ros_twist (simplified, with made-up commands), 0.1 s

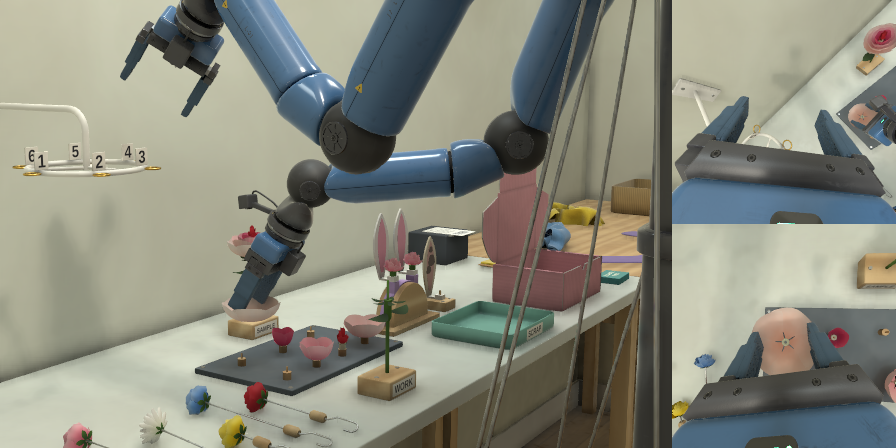R 571 3 905, 49 7 -87, 14 -99 0, 63. L 649 119 1245, 68 -14 -72, -67 -52 -53, 94. Base. Camera -385 1310 1296, 51 -84 -16, -86 -52 0

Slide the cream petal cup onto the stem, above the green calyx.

right_twist: {linear: {x: -0.123, y: -0.022, z: 0.186}, angular: {x: 0.01, y: 0.00, z: -0.08}}
right_gripper: {position: 0.064}
left_twist: {linear: {x: 0.000, y: 0.000, z: 0.000}, angular: {x: 0.00, y: 0.00, z: 0.00}}
left_gripper: {position: 0.094}
cmd_vel: {linear: {x: 0.000, y: 0.000}, angular: {z: 0.00}}
